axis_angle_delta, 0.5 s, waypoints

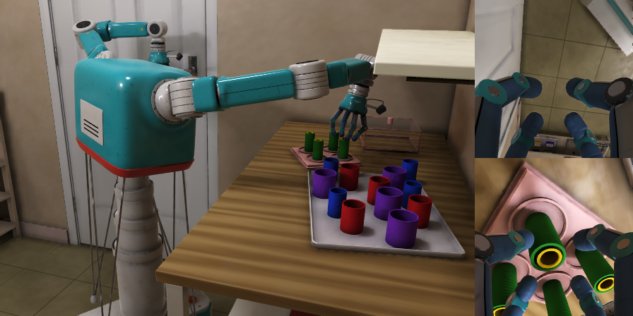R 522 -420 90, -24 6 -97, -79 56 24, 47, tips 0 -31 123, 30 0 123, 0 30 123, -30 0 122. L 302 385 161, -1 0 -100, 0 -100 0, 31, tips 0 23 123, 22 0 123, 0 -22 123, -22 0 123. Base. Camera -526 -1283 474, 56 76 -33, 81 -59 1

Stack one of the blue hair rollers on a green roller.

right position: -8.7 -4.8 1.8; rotation: -0.26 -0.84 -0.48 7.9; gripper: 5.1; thumb: 0.0 -0.2 -0.1; index: 0.2 0.0 0.0; middle: 0.0 0.2 -0.1; ring: -0.2 0.0 0.0
left position: 0.0 0.0 0.0; gripper: 3.2; thumb: 0.0 0.0 0.0; index: 0.1 0.0 0.0; middle: 0.0 -0.1 0.0; ring: -0.1 0.0 0.0
